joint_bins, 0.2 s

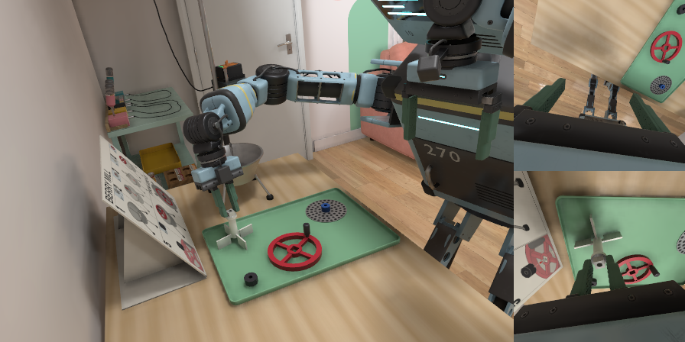R joints 135 43 -110 73 -63 79 -65, 608 -292 960, 0 26 -97, -100 0 0, 24. L joints 158 31 -91 99 -53 103 -108, 414 124 1185, 0 0 -100, 0 -100 0, 110. Torso joints 386. Base. Camera 933 425 1442, -45 -77 -45, -82 56 -14

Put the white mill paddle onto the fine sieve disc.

128 128 128 128 128 128 128 0 128 128 128 128 128 128 128 255 128 128 128 128
